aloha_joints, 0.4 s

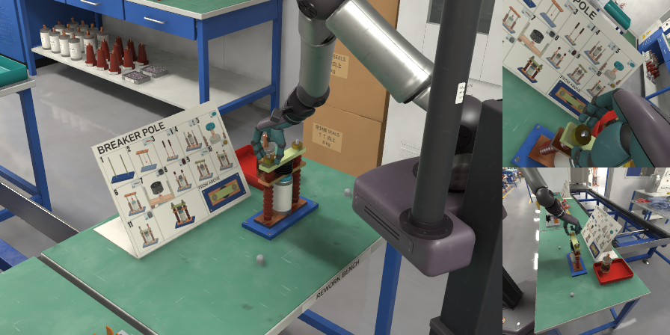R joints -48 50 -41 113 -60 -32 70, 530 156 1013, 0 0 -100, 91 42 0, 35, tips 15 22 124, 24 72 125, 6 72 125, -10 41 61, -22 40 55. Torso joints 857. Camera -733 795 1756, 80 -37 -48, -42 -91 1
[-0.832, 0.878, -0.715, 1.970, -1.043, -0.558, 1.230, 0.37, 0.015, 0.022, 0.124, 0.024, 0.072, 0.125, 0.006, 0.072, 0.125, -0.010, 0.041, 0.061, -0.022, 0.040, 0.055, 0.857]

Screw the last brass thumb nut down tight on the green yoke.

[-0.841, 0.881, -0.689, 1.929, -1.065, -0.514, 1.277, 0.37, 0.015, 0.021, 0.124, 0.023, 0.072, 0.125, 0.006, 0.073, 0.125, -0.010, 0.040, 0.065, -0.022, 0.040, 0.057, 0.857]
